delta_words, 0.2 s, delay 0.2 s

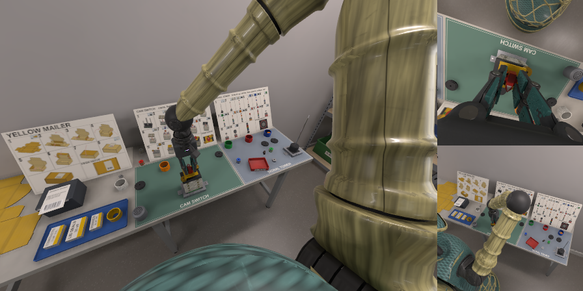R -124 471 398, 0 100 -1, -91 0 -41, 23. Base. Camera 637, 0 66 75, 100 0 0

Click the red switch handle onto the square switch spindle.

R right 7 up 52 near 14 tipaway 0 open 40 B500500500
